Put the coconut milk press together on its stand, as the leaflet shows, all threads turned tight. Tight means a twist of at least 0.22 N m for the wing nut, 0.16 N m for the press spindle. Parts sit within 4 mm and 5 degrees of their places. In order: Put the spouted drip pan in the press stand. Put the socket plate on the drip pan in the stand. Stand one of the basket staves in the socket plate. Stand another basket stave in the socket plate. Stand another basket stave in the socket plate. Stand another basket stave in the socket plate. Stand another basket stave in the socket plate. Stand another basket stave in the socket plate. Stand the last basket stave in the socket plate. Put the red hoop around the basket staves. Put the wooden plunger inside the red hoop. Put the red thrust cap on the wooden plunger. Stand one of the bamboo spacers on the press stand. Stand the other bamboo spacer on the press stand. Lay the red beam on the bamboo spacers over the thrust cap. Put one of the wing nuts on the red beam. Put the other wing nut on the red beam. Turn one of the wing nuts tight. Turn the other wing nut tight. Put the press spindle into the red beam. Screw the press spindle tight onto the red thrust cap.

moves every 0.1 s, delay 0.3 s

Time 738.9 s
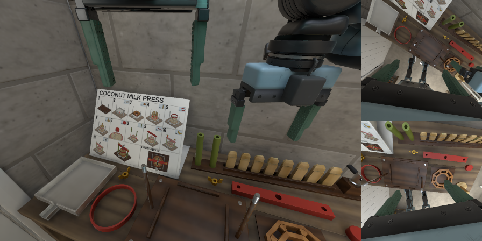C531 R538541303500600500600500505110e606517282 L489515301501600500600499506110e425491270 E497531

Re503492499 L500501501e495490501
R500501500e503491498 Le494490501
Re503490498 Le494489501
Re503489498 L499501500e494488501
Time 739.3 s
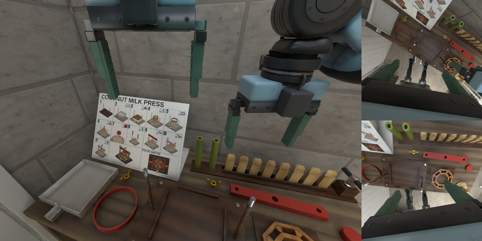C531 R538547305500600500600500505110e607520283 L489521302501600500600499506110e423494272 E497531

R500501500e503489498 Le494488501
Re503489497 Le495488501
Re503488497 Le496488501
Re503488497 L500501500e497487500
